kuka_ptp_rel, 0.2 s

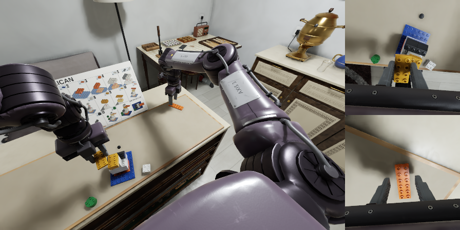R joints 101 31 -132 46 -69 32 -100, 626 -392 57, 0 0 -100, 46 -89 0, 50. L joints 128 21 -114 113 -68 29 1, 414 51 181, 0 1 -100, 1 -100 -1, 31. Torso joints 710. Base. Camera 123 -46 580, 56 -38 -73, -56 -83 0

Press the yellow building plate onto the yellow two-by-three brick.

R: PTP_REL {A1 -0.03, A2 -0.09, A3 -0.02, A4 -0.09, A5 -0.01, A6 0.04, A7 0.01}
L: PTP_REL {A1 -0.06, A2 -2.64, A3 1.09, A4 0.30, A5 1.39, A6 0.38, A7 -7.08}
L: GRIP(0.3)
